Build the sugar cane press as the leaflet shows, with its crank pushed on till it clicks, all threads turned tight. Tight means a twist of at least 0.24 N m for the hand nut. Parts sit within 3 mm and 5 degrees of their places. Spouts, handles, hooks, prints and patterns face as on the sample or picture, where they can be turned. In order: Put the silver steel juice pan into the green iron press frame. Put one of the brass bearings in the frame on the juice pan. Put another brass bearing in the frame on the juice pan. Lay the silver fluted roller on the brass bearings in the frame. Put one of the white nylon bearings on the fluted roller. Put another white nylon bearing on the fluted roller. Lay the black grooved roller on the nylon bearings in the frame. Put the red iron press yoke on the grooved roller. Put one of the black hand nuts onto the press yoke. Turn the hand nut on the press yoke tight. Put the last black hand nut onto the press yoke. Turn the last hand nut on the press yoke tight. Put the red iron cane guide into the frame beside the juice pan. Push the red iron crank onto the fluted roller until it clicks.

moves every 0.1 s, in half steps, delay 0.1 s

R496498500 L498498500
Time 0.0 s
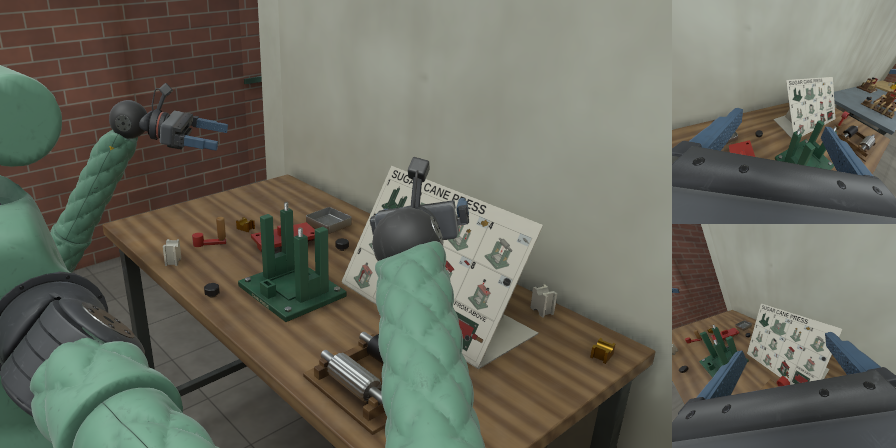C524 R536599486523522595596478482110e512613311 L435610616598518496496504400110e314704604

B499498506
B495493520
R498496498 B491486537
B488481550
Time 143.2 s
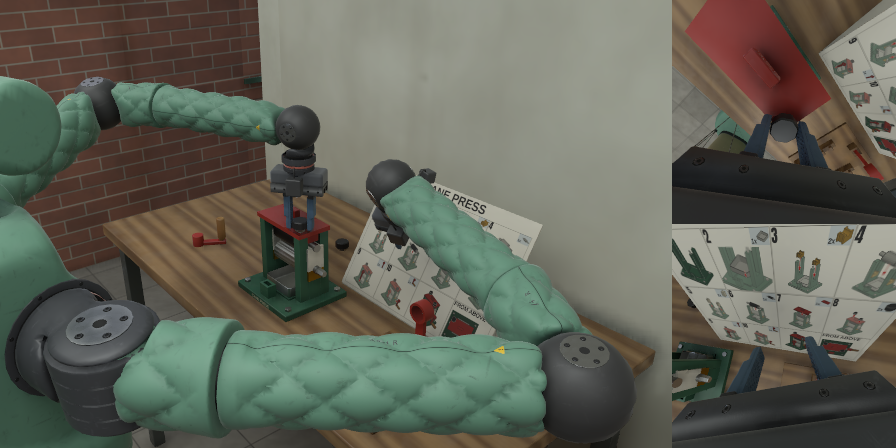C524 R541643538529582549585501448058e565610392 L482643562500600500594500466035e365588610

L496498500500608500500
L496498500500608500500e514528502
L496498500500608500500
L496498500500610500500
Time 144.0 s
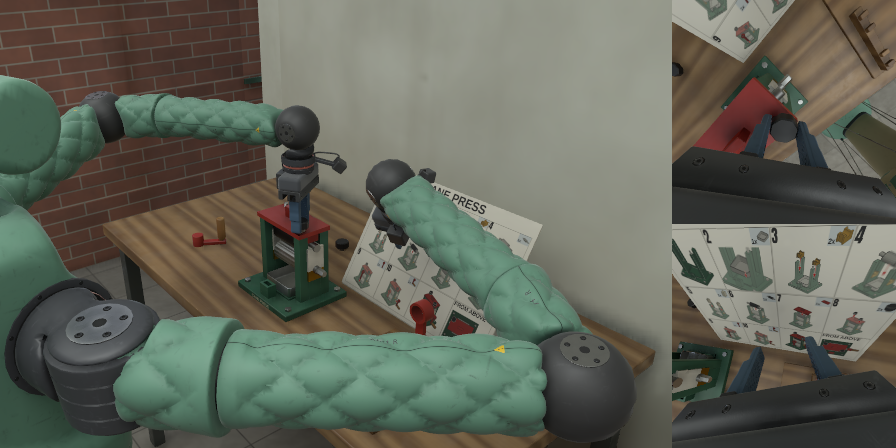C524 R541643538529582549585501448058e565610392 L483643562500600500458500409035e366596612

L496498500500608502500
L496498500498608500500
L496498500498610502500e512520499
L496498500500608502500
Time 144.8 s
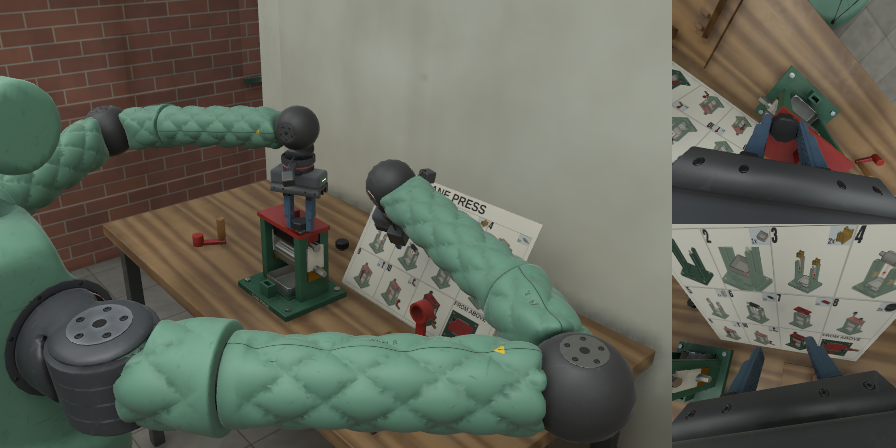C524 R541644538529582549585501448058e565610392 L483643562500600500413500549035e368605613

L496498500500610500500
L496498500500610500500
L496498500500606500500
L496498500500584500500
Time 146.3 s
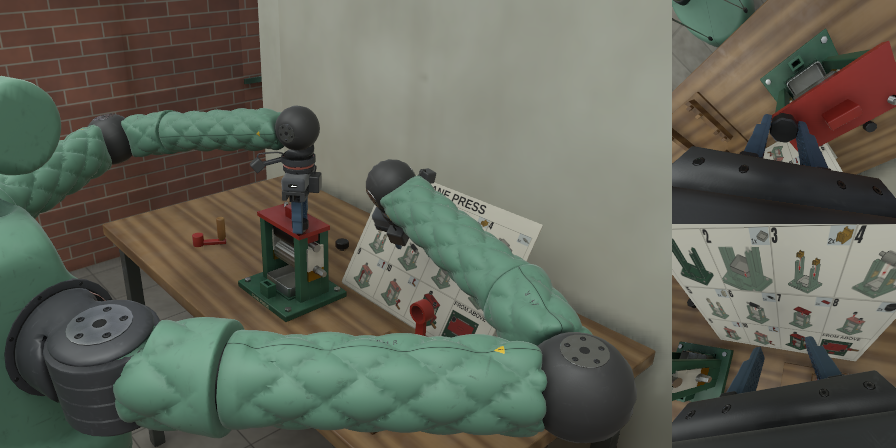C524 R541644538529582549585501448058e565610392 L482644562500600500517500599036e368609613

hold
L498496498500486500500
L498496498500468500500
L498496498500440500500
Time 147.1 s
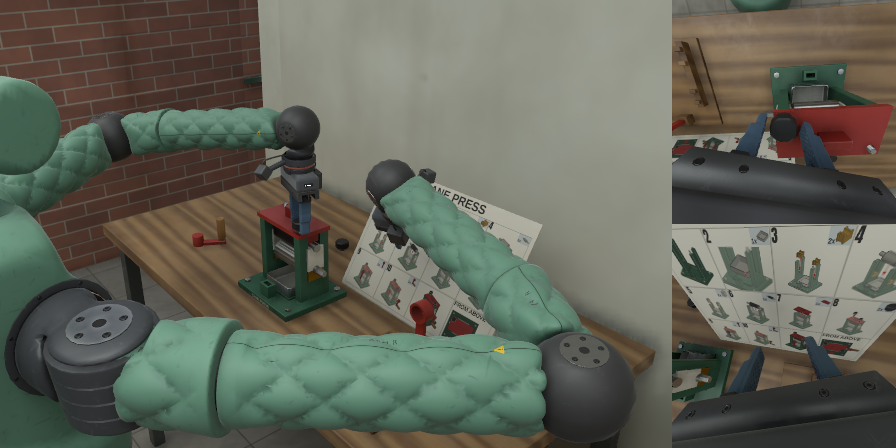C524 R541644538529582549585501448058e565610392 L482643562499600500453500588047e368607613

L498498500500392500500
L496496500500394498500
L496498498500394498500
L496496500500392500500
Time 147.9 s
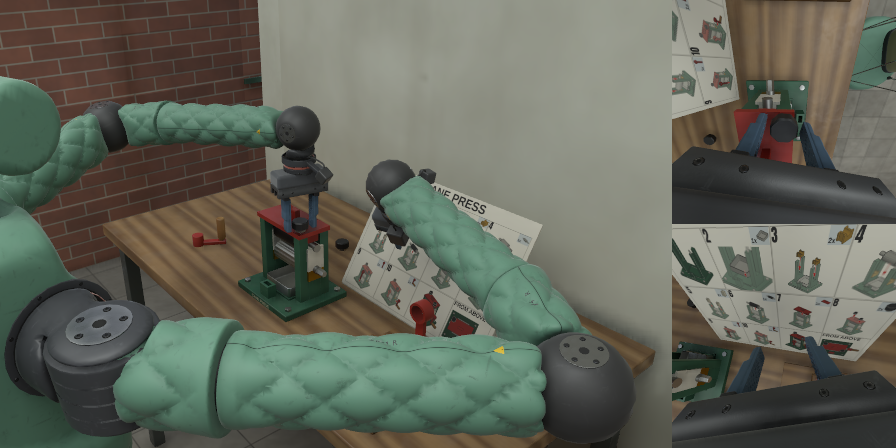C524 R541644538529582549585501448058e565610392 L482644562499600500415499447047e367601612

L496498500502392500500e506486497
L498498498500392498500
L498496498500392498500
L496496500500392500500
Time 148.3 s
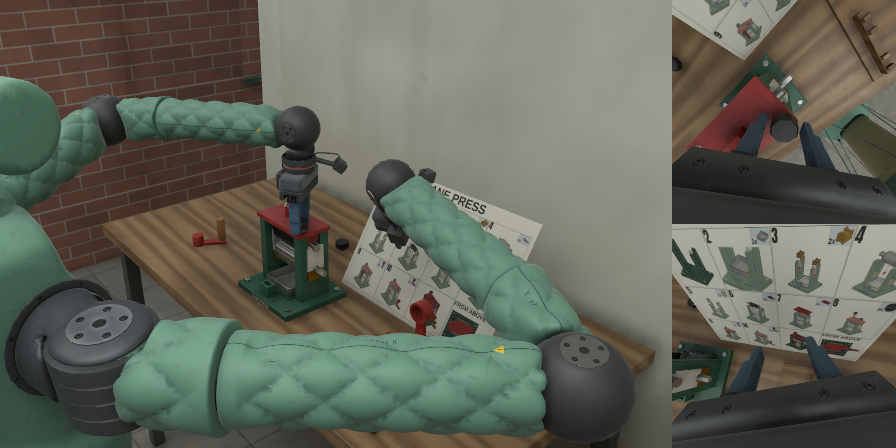C524 R541643538529582549585501448058e565610392 L482644562500600500481500402047e367598612

L496496500500392500500e504484496
L498498500502394500500
L498498500502392500500
L498496500500392500500
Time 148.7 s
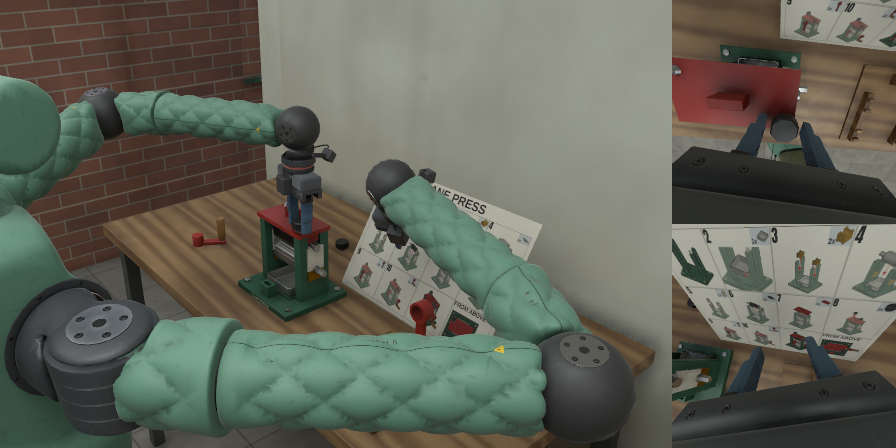C524 R541643538529582549585501448058e565610392 L482644562499600500560501420047e366593611

L496496500500394500500
L496496500500392498500e505482494
L496496500500392498500
L496498500500394500500
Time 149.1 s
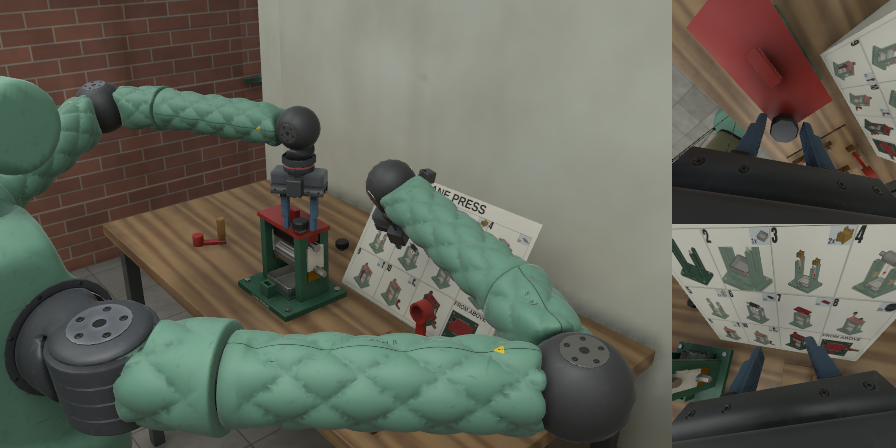C524 R541644538529582549585501448058e565610392 L482644562500600500599500489047e366589610

L498498498500396500482
L498498498500432500500
hold
L496496500500512500500
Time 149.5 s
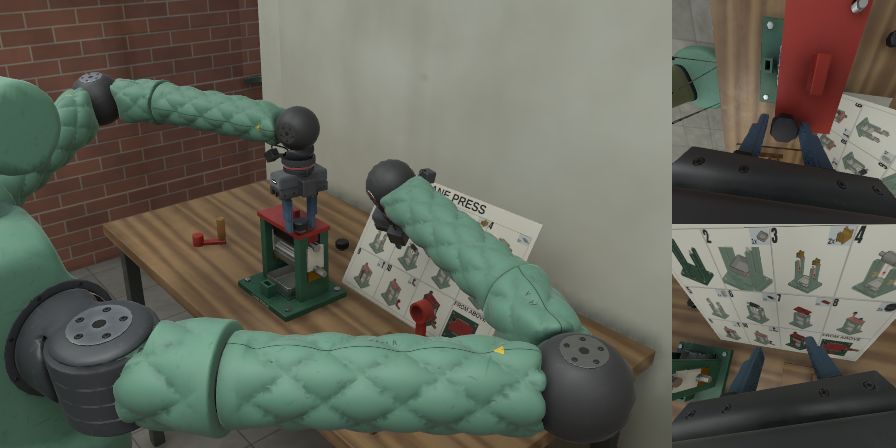C524 R541643538529582549585501448058e565610392 L483644562500600500583500556035e365585610

L496496500500536500500
L496496500500564500500e512516501
L496496500500590500490
L496496500500604500500
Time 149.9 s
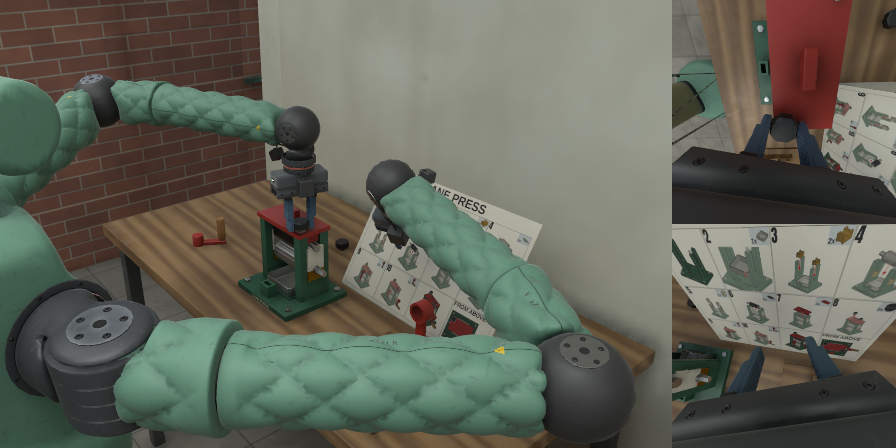C524 R541643538529582549585501448058e565610392 L483644562500600500594500533035e365586610

L496496500500606500500
L496496500500606500500
L496496500500606500500e514524502
L498496500500606500500
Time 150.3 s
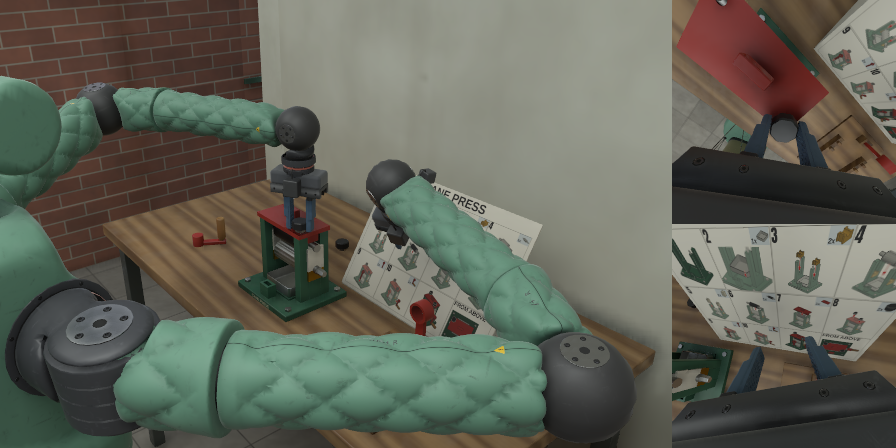C524 R541644538529582549585501448058e565610392 L482644562500600500589500455035e366592611

L498496500500606500500
L498496500500608500500
L498496500500608500500e510522501
L498496500500608500500
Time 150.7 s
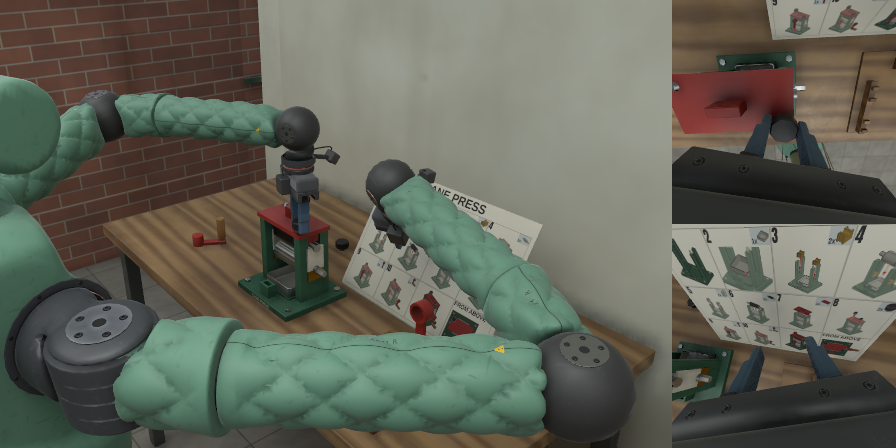C524 R541643538529582549585501448058e565610392 L482644562500600500529500404035e366596612

L498496500500606500500
L498496500500608500500
L498496500500608500500
L498496500500608500500e512518499
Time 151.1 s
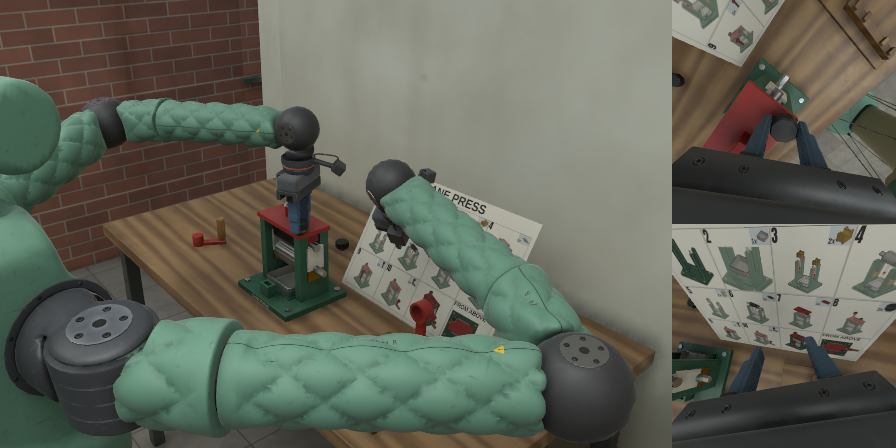C524 R541643538529582549585501448058e565610392 L482644562500600500449500414035e367600612

L496496498500608500500
L496496498500606502500
L496496498500606502500
L496496498498606502500
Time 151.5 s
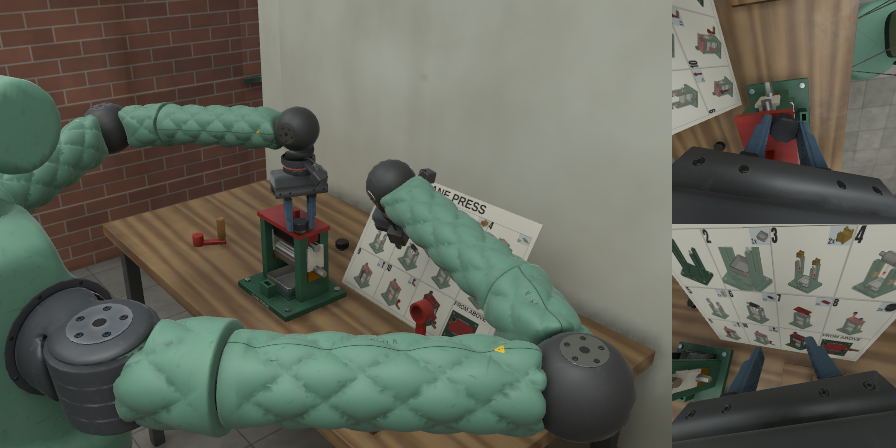C524 R541644538529582549585501448058e565610392 L482644562500600501402500478035e368603612

L496496498498608502500e510516499
L496496498500606502500
L496496498500608500500
L496496498500608502500
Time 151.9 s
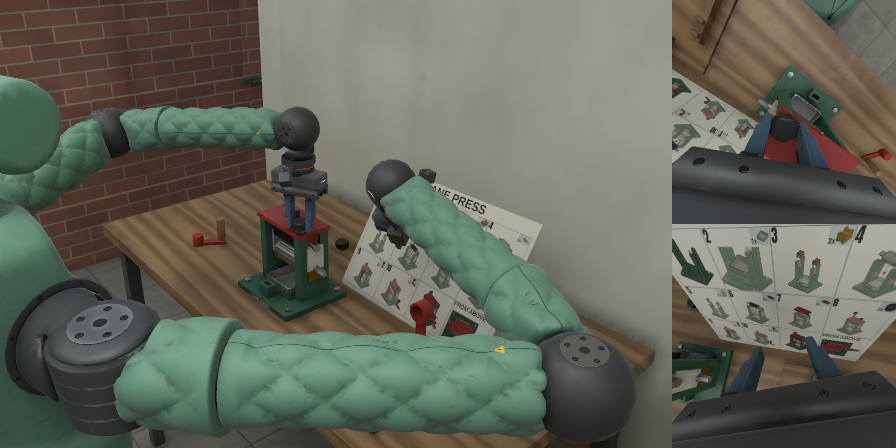C524 R541644538529582549585501448058e565610392 L483644562500600500417500555035e368606613

L496496500500606502500
L496496500500606500500e512512497
L496496500500606500500
L496496500500570500500
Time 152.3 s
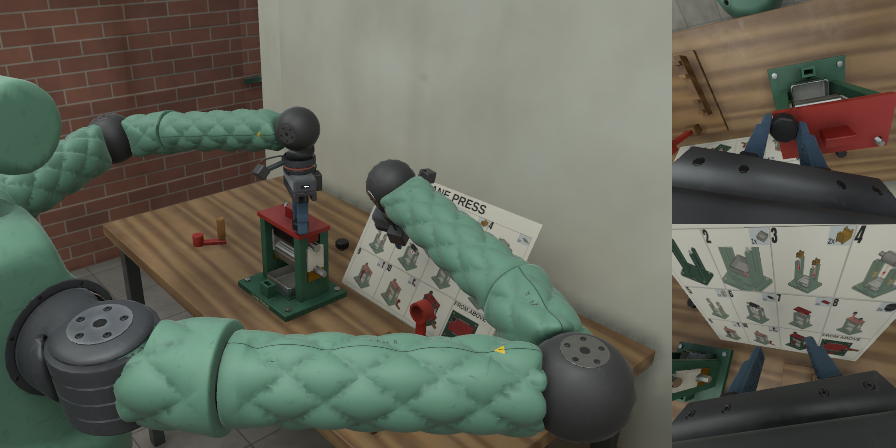C524 R541643537529582549585501448058e565610392 L483644562500600500484500599035e368609613

L496496500500528500500
hold
hold
L496496500500498500512
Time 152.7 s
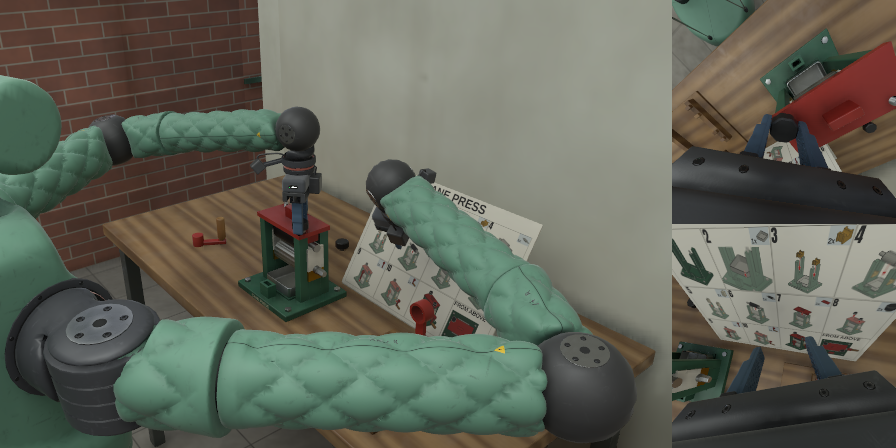C524 R541644538529582549585501448058e565610392 L483644562500600500516500599035e369610613

hold
hold
hold
hold
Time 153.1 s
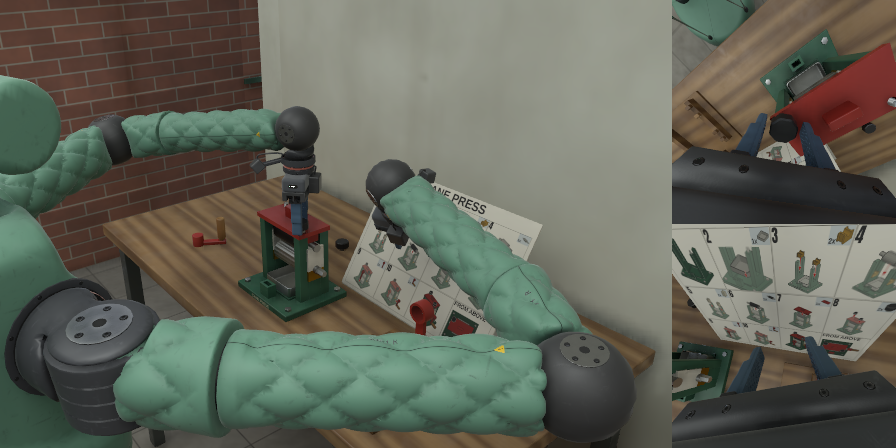C524 R541643538529582549585501448058e565610392 L482644562500600500516500599047e369610613

L498498498500488500500
L498498498500470500500
L498496500500440500500
L496496500500410500500
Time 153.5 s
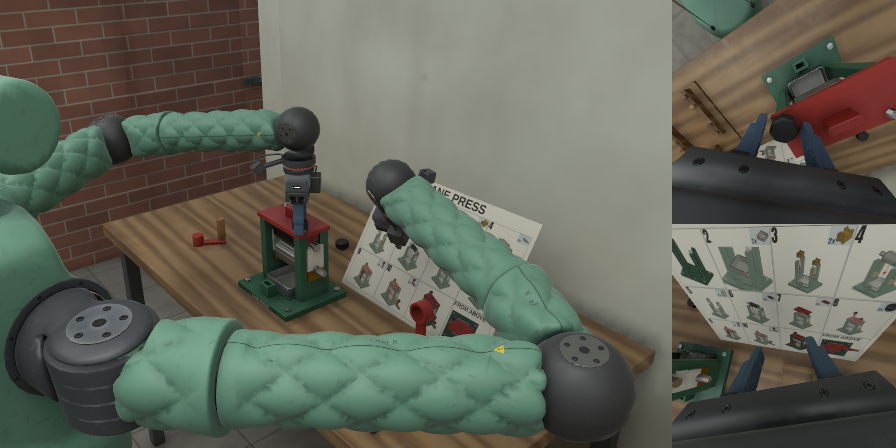C524 R541644538529582549585501448058e565610392 L483644562500600500498500600047e369609613

L496496500500396500500e504492498
L496498500500394500500
L496498500500392500500
L498498500500392500500
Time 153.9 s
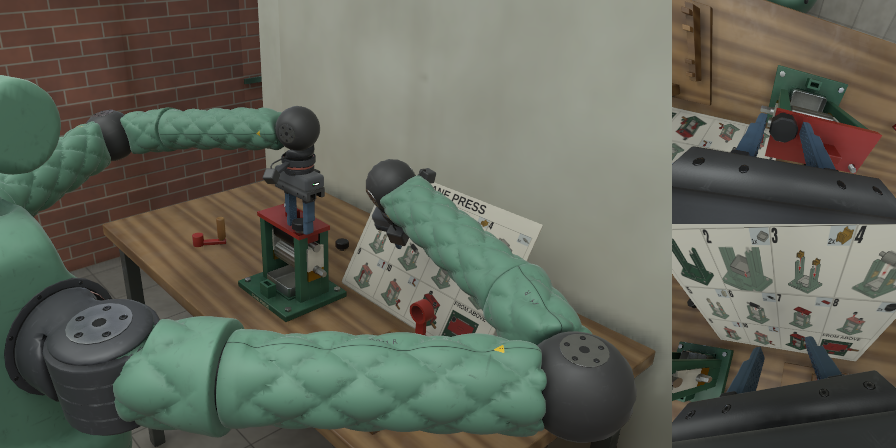C524 R541643538529582549585501448058e565610392 L482644562499600500428500570047e368607613

L498496500502392500500e508490497
L498496498502392500500
L496496498500392498500e502488498
L496498500500394498500
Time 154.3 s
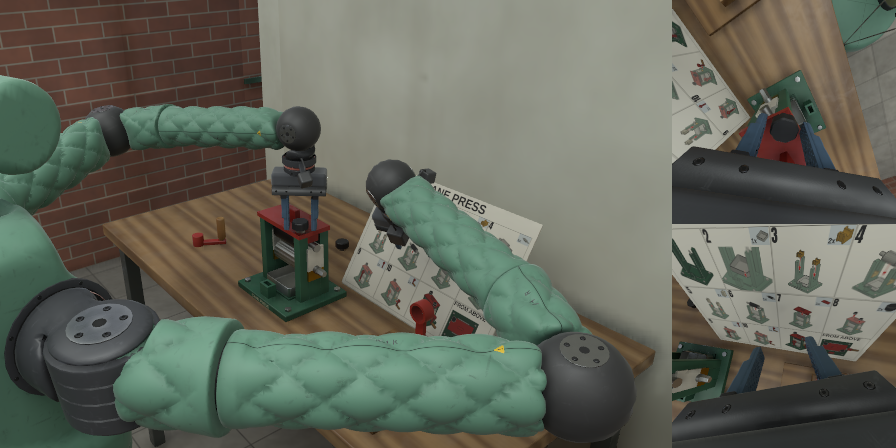C524 R541644538529582549585501448058e565610392 L483644562499600500400499495047e368604612

L496496500500392500500
L498496500500392500500
L498498500500392500500
L496498500500394500500e504486496
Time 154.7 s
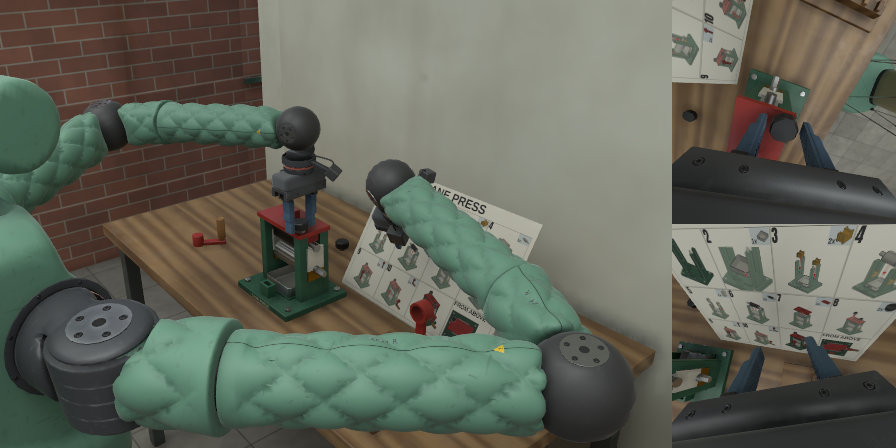C524 R541644538529582549585501448058e565610392 L483644562499600500437500423047e367601612

L496496500502394500500
L496496500502390500500
L498496498500392498500
L498496500500394498500
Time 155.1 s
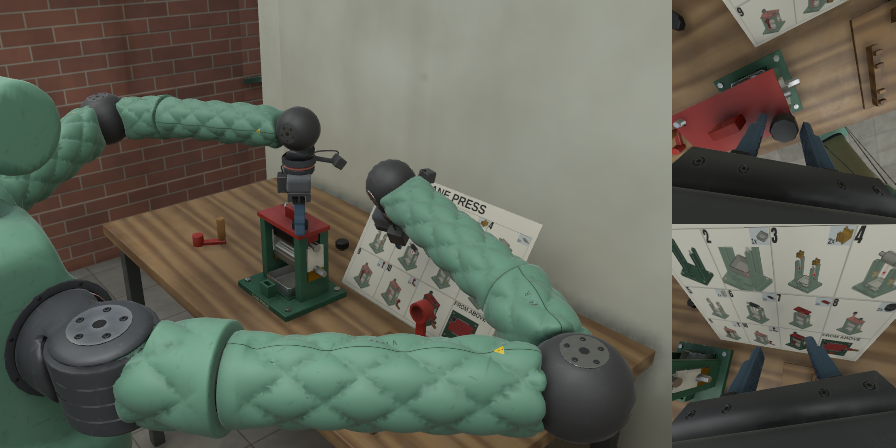C524 R541643537529582549585501448058e565610392 L482644562499600500513500401047e367597612

L496498500500392500500e504484496
L496498500500392500500
L498496500502392500500
L496498500502394500500
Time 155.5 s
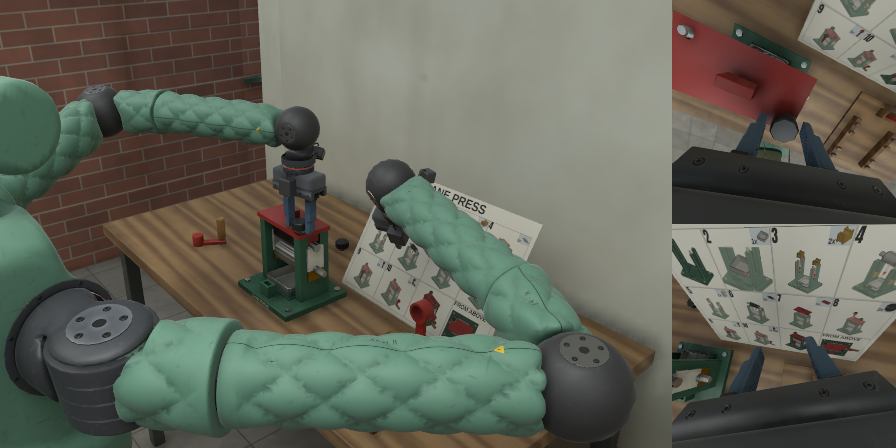C524 R541643538529582549585501448058e565610392 L482644562500600500581500442047e366592611

L498496500500392500500
L498496500500390500500
L496498500500392500500e507482495
L496498498500398500482
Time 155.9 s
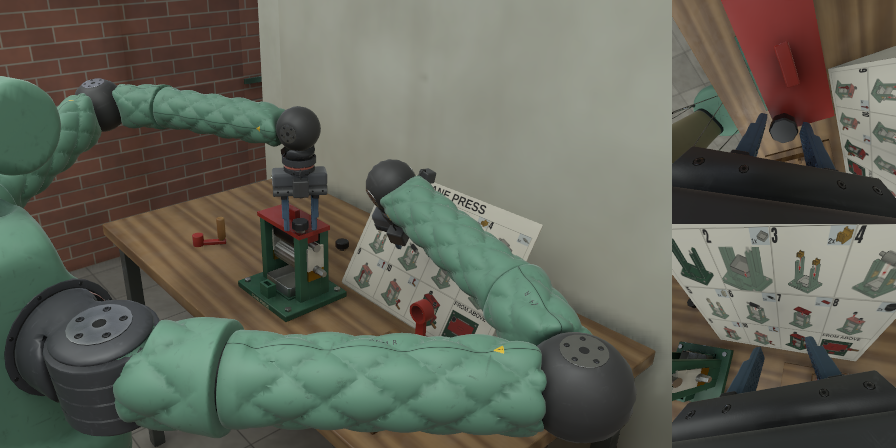C524 R541644538529582549585501448058e565610392 L482644562499600500598501521047e366589610

L498494498500432498500
hold
L496496500500512500500
L496496500500536500500
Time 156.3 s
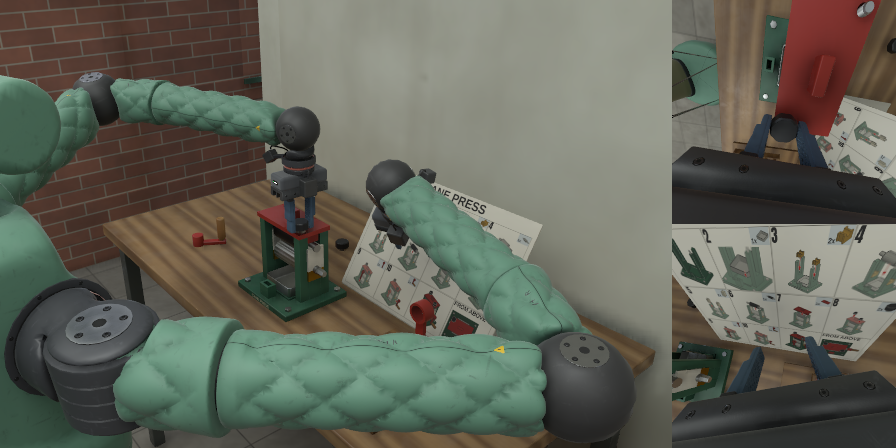C524 R541644538529582549585501448058e565610392 L483644562500600500582500557035e365585610

L496496500500564500500
L496496500500590500490
L496496500500604500500e512526503
L496496500500608500500
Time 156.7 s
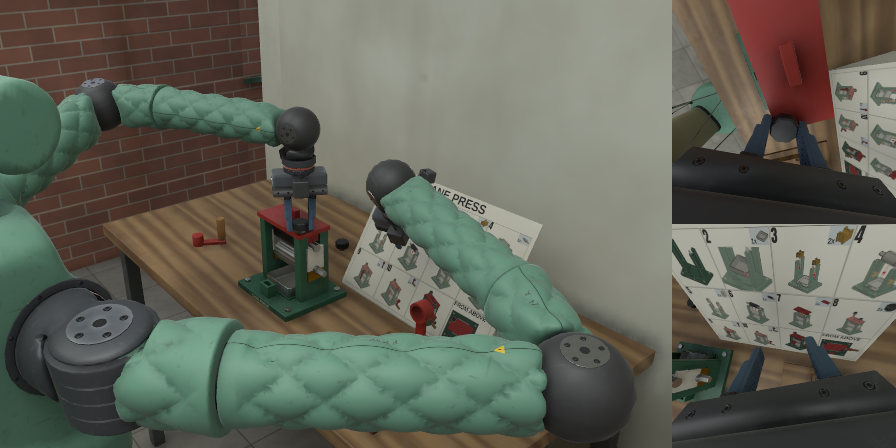C524 R541644538529582549585501448058e565610392 L482644562500600500600500505035e366588610

L496496500500608500500
L496496500500608500500
L496496500500604500500e512524501
L496496500498606500500
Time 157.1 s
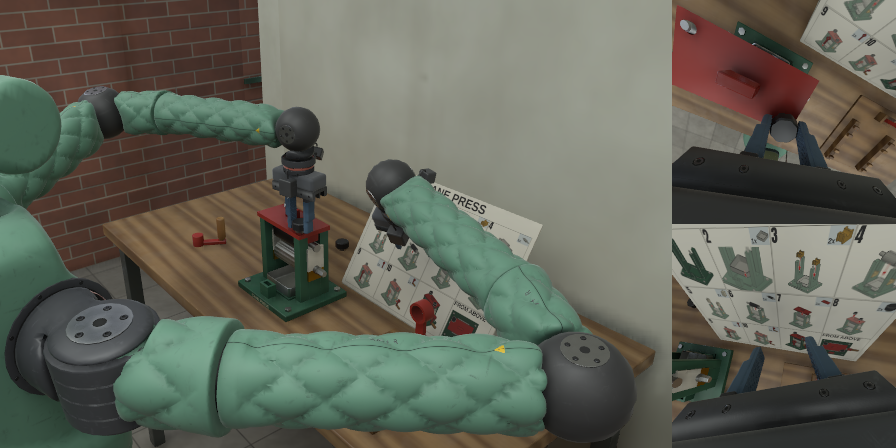C524 R541644538529582549585501448058e565610392 L482644562500600500572501430035e366593611

L496496500498608500500
L496496500500606500500
L498496500500608500500e514522500
L498496500498608500500
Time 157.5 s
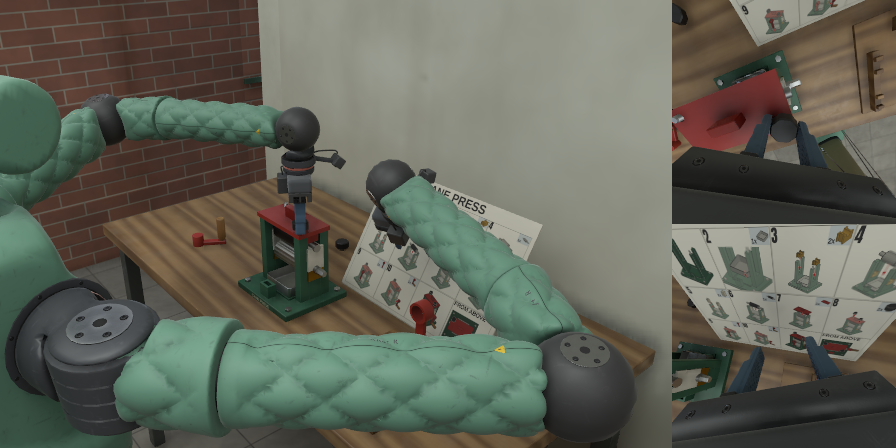C524 R541644538529582549585501448058e565610392 L482644562500600500498500400035e367598612

L496496500498608500500
L496496500500606500500e512520499
L496496500498608502500
L496496500498606502500
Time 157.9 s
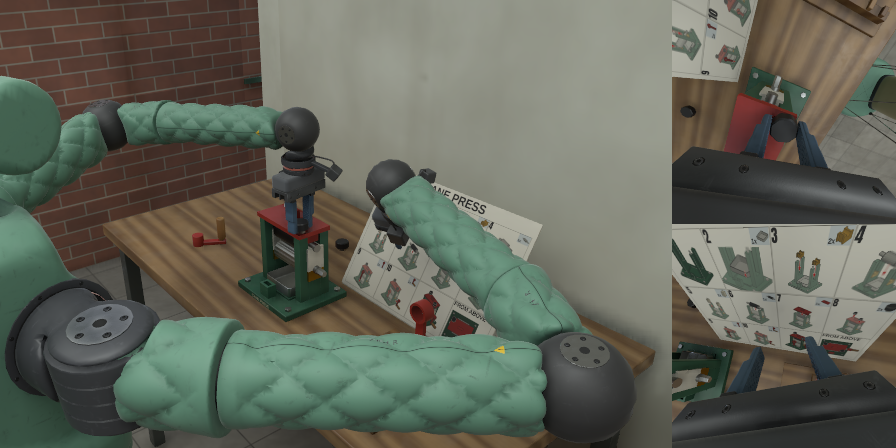C524 R541644538529582549585501448058e565610392 L482644562500600500426500433035e367601612

L496496500500608502500e512518499
L496496500500606502500
L496496498498608502500
L496496498500606502500
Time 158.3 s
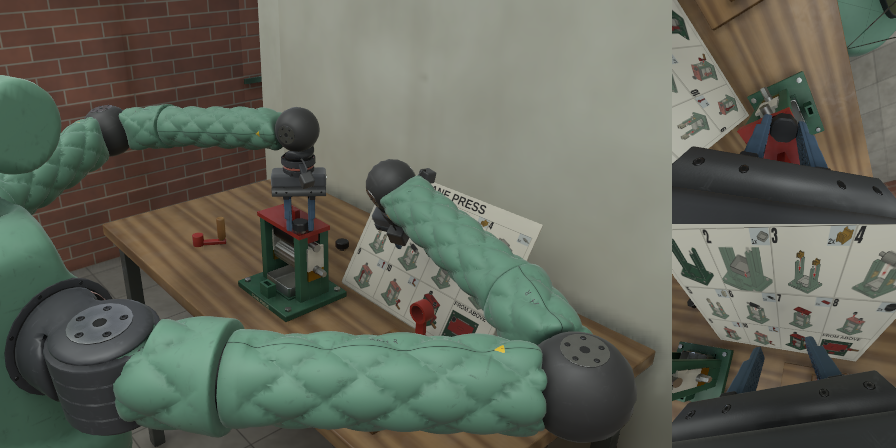C524 R541643538529582549585501448058e565610392 L483644562500600500400500509035e367604613

L496496500500606502500e514516498
L496496500500608502500
L496496500500608502500
L496496500500608502500e512512497
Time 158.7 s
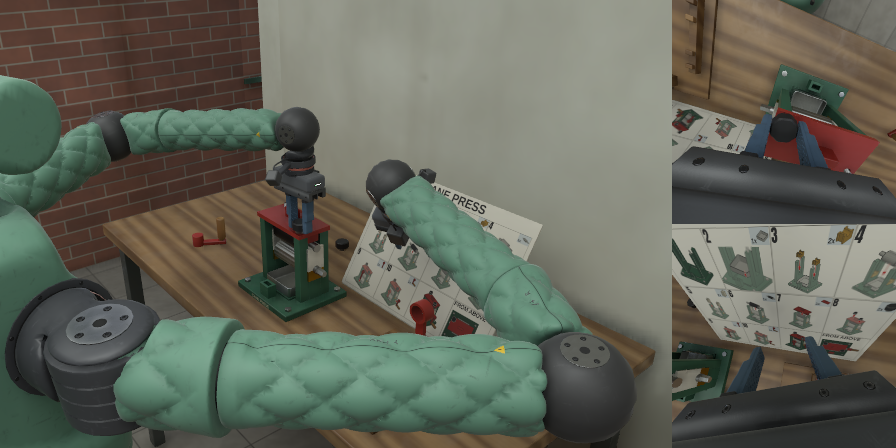C524 R541644537529582549585501448058e565610392 L483644562500600500438500579034e368607613

L496496500500604500500
L496496500500604500500
L496496500500572500500
L496496500500530500500
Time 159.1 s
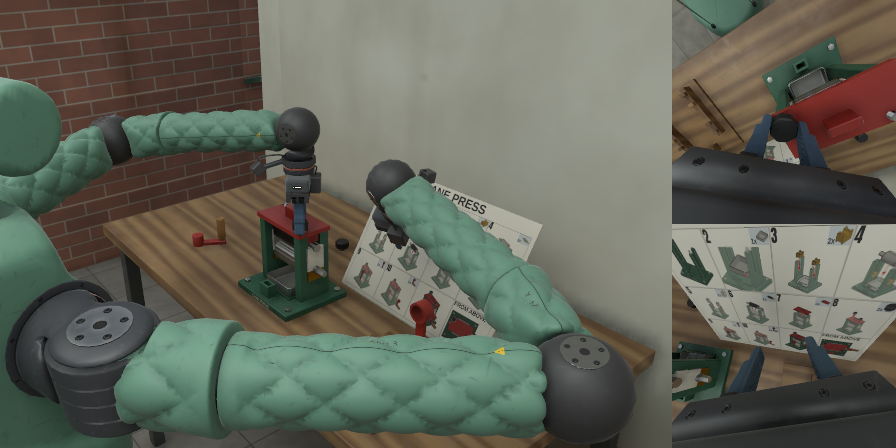C524 R541643537529582549585501448058e565610392 L483644562500600500510500600034e369610613

hold
hold
L496498500500500500500
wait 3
L496498500500498500512
hold
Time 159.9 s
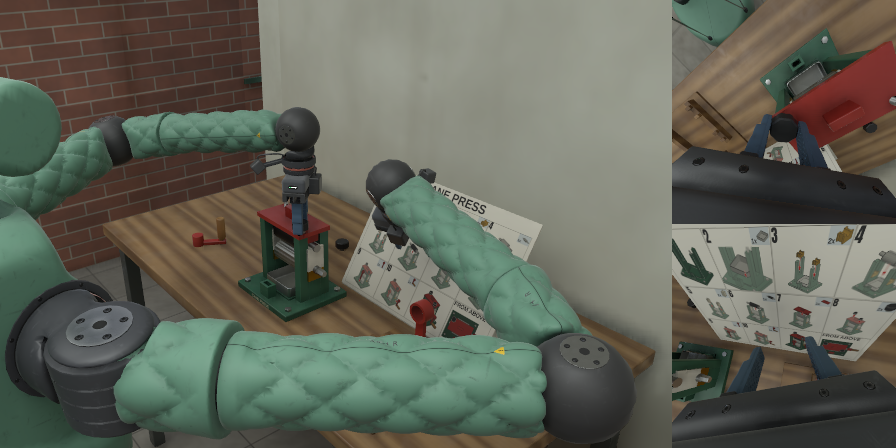C524 R541644538529582549585501448058e565610392 L483644562500600500517500599034e369610613

hold
hold
L498496498500496500500
L498496498500482500500
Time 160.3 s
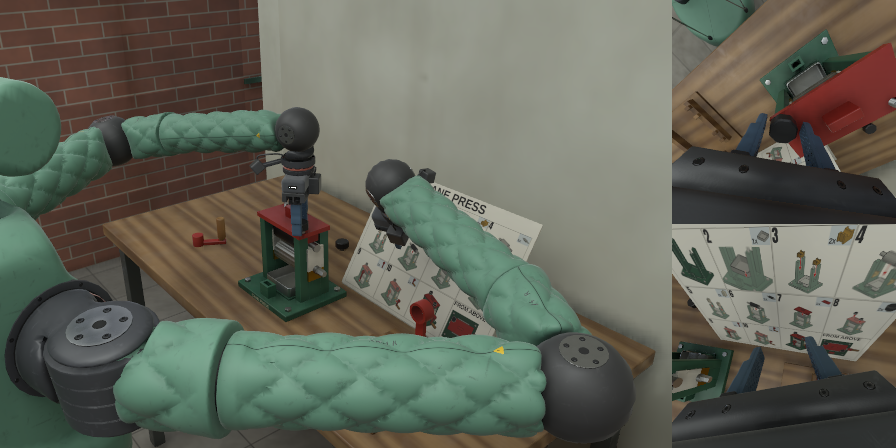C524 R541643538529582549585501448058e565610392 L482644562500600500516500599046e369610613

L498496498500460500500
L496496500500428500500
L496496500500404500500
L496498500500394500500
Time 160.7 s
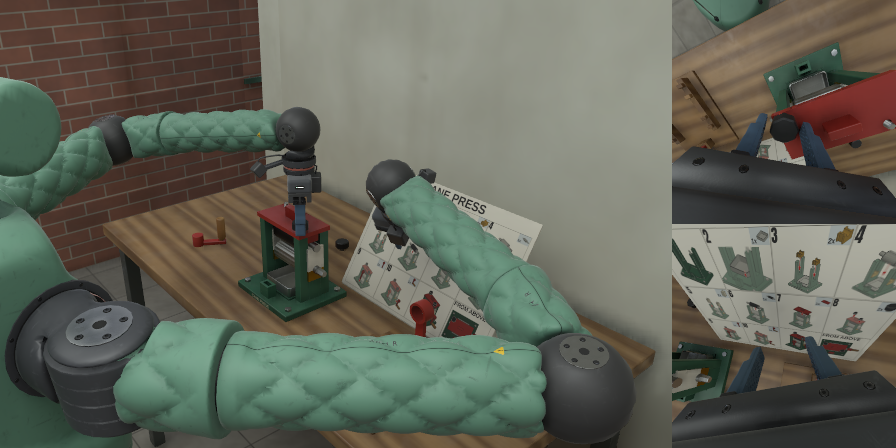C524 R541644538529582549585501448058e565610392 L482644562499600500484500599046e369610613

L498498500502392500500
L498496500502392500500e504488498
L498496498500390498500
L496498500500392498500
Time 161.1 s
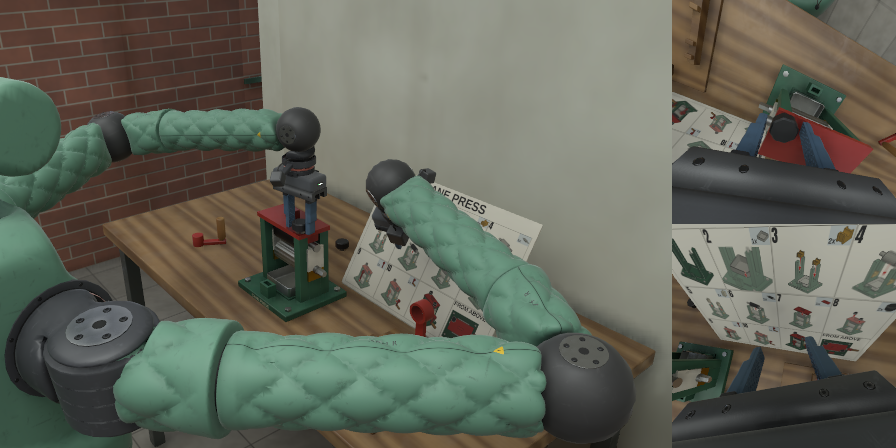C524 R541643538529582549585501448058e565610392 L483644562499600500417499556046e369607612

L496498500500392500500
L498496500500392500500e506486497
L498496500500394500500
L496496500500394500500
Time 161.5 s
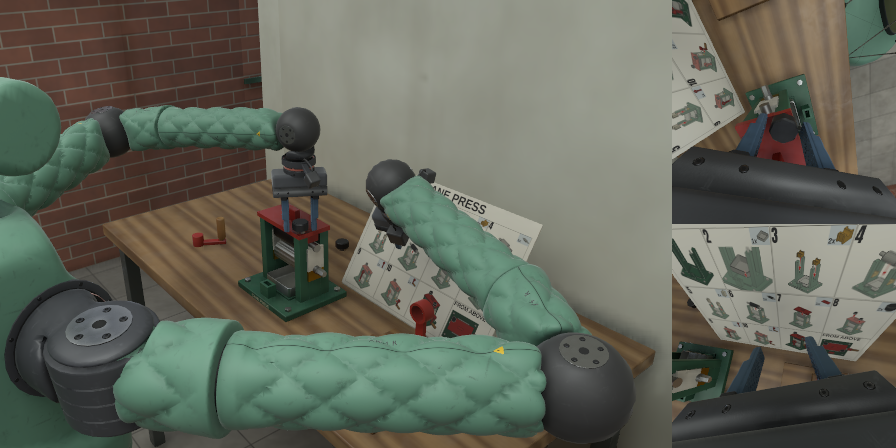C524 R541644538529582549585501448058e565611392 L483644562499600500403500476046e368604612

L496496500500392500500
L496498500502390500500
L498498500502392500500
L498496498500392498500e502488498
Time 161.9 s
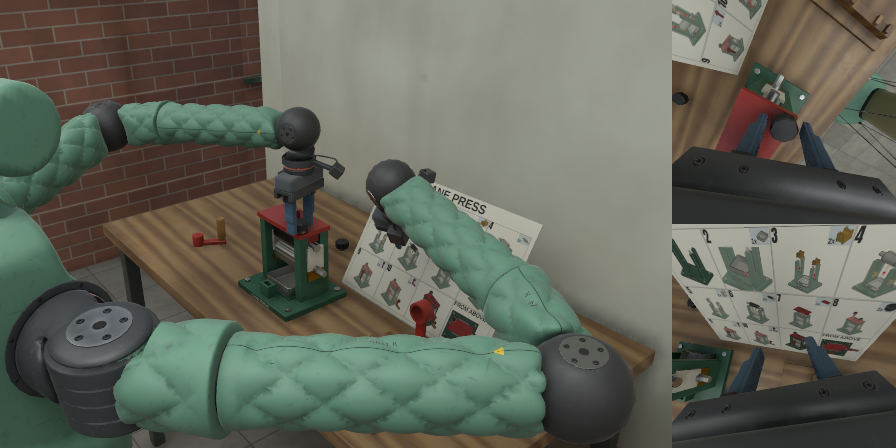C524 R541643538529582549585501448058e565611392 L482644562499600500452500412046e367601612

L496496498500394498500
L496498500500394500500
L498498500500390500500
L498496500502392500500e504482496
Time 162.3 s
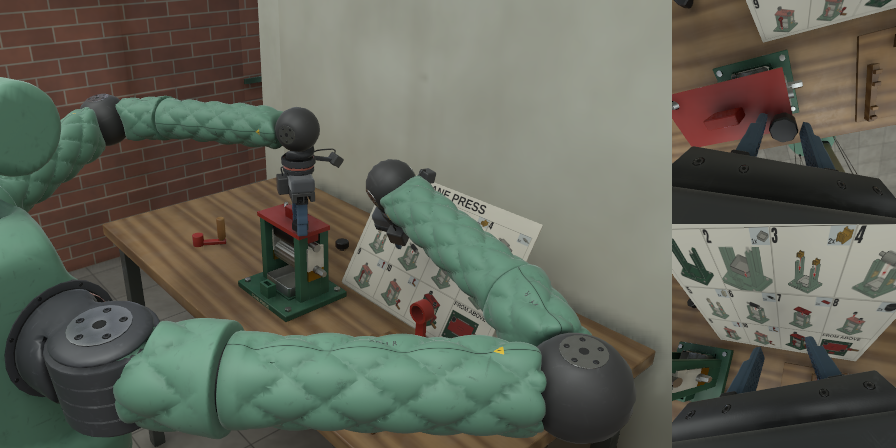C524 R541643538529582549585501448058e565610392 L482644562500600500532500405046e367597612

L496496500502392500500
L496496500500392500500
L496498500500400500483
L498498500500444500500
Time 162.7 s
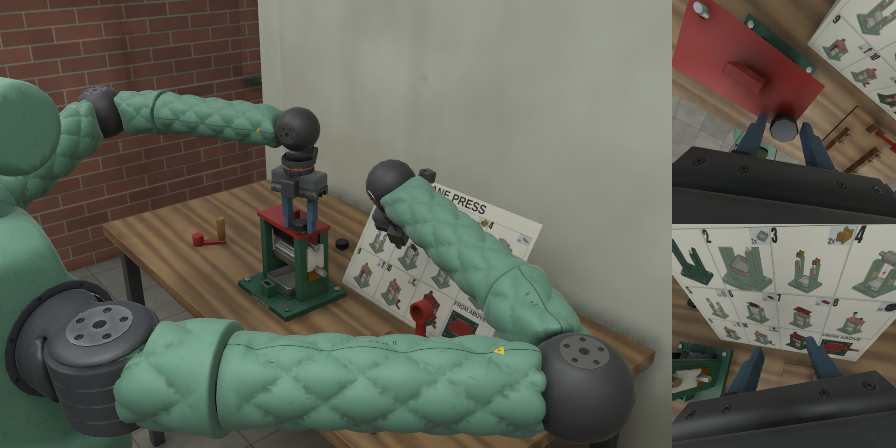C524 R541643537529582549585501448058e565610392 L482644562500600500591500459046e366593611

L498496500500490500500
L496496500500520500500
L496496500500542500500
L496496500500572500491
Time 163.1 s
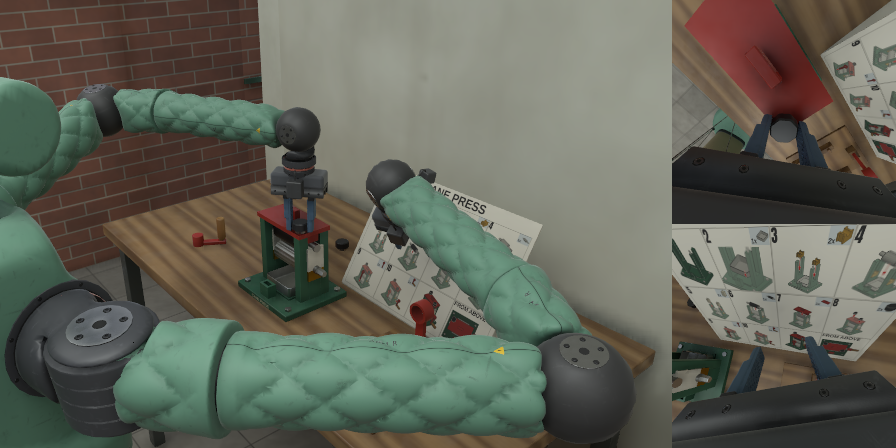C524 R541644538529582549585501448058e565610392 L482644562499600500597501476035e366592611

L496496500500596500500e510520501
L496496500500604500500
L496496500500606500500
L496496500498606500500
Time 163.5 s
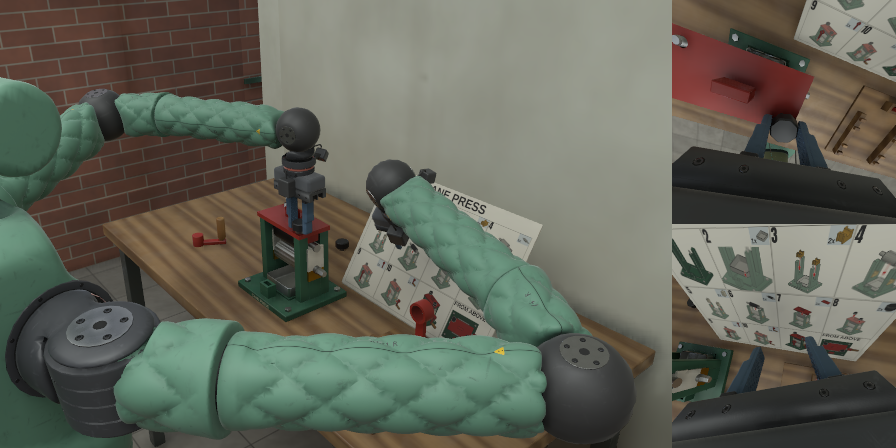C524 R541644538529582549585501448058e565611392 L482644562499600500563501422034e366595611

L496496500498604500500
L496496500498606500500e510522501
L496496500498606500500
L496496500498606500500
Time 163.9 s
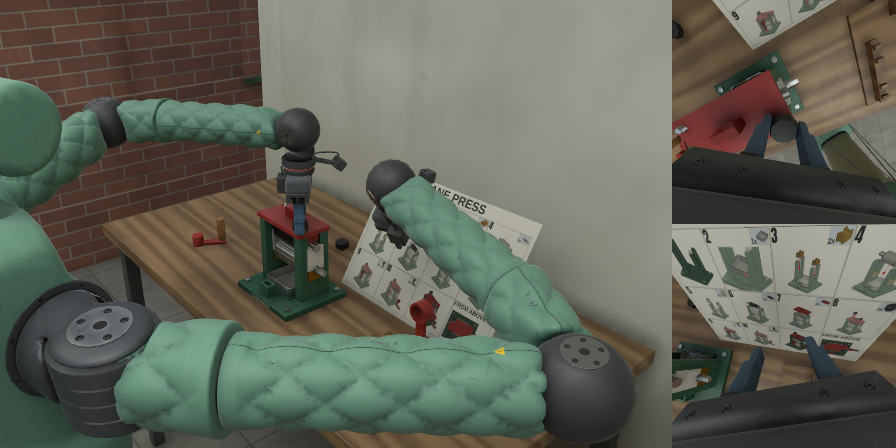C524 R541643538529582549585501448058e565610392 L482644562500600501488500401034e367599612

L496496500498608500500
L496496500498606500500e510516499
L496496500498604502500
L496496500500606502500
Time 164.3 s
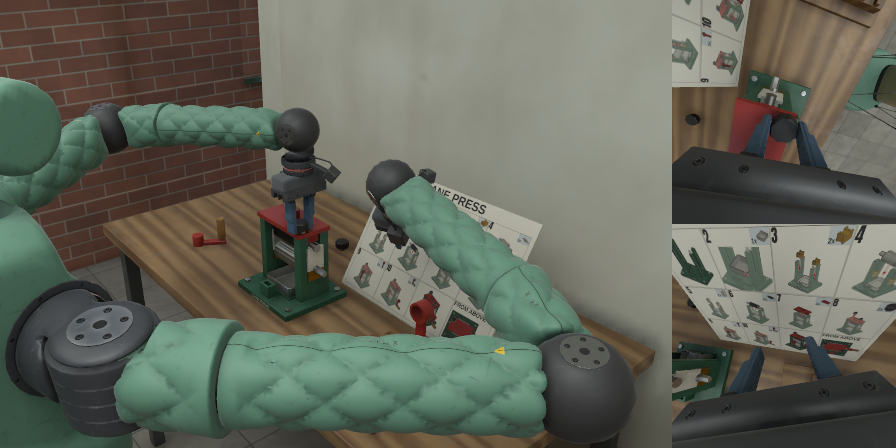C524 R541644538529582549585501448058e565610392 L482644562500600501420500440034e367602612

L496496500500608502500
L496496500500608502500
L496496500500606502500
L496496500500606502500
